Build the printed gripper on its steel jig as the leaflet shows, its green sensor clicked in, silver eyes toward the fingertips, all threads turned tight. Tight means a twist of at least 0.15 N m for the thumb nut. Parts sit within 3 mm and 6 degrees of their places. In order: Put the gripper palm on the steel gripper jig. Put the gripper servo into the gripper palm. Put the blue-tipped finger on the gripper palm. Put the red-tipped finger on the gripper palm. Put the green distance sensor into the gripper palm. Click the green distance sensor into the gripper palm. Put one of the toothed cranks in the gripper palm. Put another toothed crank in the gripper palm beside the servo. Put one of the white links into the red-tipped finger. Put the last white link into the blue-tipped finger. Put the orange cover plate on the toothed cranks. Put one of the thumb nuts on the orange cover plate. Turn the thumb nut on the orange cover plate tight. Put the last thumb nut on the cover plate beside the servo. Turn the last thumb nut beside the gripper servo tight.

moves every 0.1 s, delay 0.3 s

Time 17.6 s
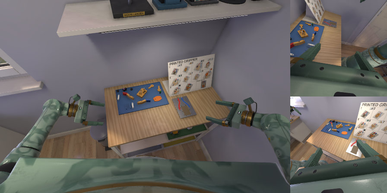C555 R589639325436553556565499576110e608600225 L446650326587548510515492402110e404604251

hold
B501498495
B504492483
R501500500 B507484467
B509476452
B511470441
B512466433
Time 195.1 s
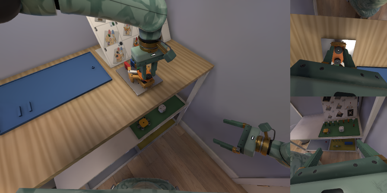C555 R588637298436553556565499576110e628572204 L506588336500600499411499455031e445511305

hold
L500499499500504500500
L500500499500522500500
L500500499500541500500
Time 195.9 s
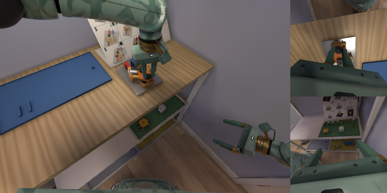C555 R588637298436553556565499576110e628572204 L506588336499600499401499484024e444514306

L500501499500553499500
L500501499500554499500
L500501499499554500500
L500501499499554500500
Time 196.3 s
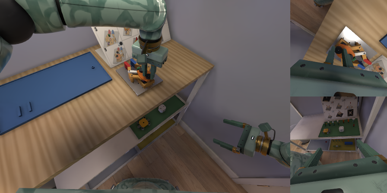C555 R588637298436553556565499576110e628572204 L506588336499600499419500558023e441522308

L500501499499553499500
L500501499499553499500
L500502499499553500500
L500502499499554500500
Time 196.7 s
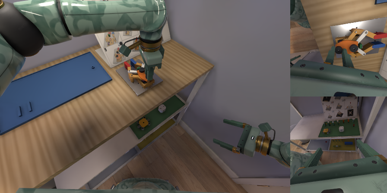C555 R588637298436553556565499576110e628572204 L506588336499600499484501599023e440530309

L499502499499554500500
L499502499499554500500
L500502500500554500500
L500502500500554500500
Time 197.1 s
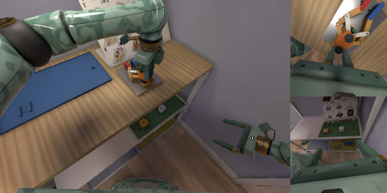C555 R588637298436553556565499576110e628572204 L507588336499600499559501581023e440537309

L500502500500554500500
L500502500500555500500
L500502500500555500500
L500502499500552500500
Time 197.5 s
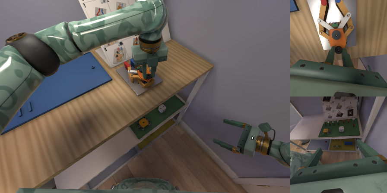C555 R588637298436553556565499576110e628572204 L507588337500600500599500515023e440544309

L500502499500533500500
L499502499500513500500
hold
hold
